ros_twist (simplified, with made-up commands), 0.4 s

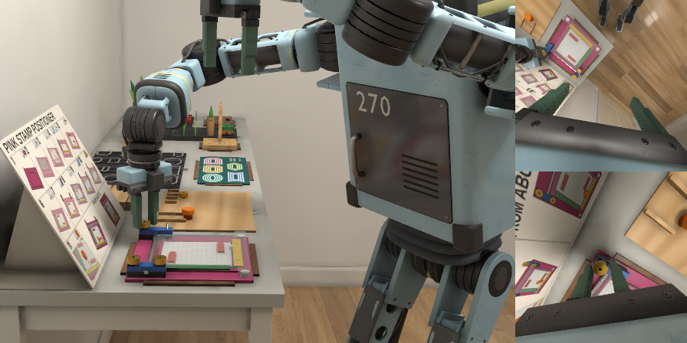R 442 -351 868, 0 0 -100, -97 -26 0, 30. L 430 -43 1228, 0 0 -100, 0 100 0, 110. Base. Camera 978 879 1325, -54 -81 -25, -84 55 4

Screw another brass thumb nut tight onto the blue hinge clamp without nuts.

right_twist: {linear: {x: 0.001, y: 0.001, z: -0.001}, angular: {x: 0.00, y: 0.00, z: 1.62}}
right_gripper: {position: 0.024}
left_twist: {linear: {x: 0.000, y: 0.000, z: 0.000}, angular: {x: 0.00, y: 0.00, z: 0.00}}
left_gripper: {position: 0.110}
cmd_vel: {linear: {x: 0.000, y: 0.000}, angular: {z: 0.000}}
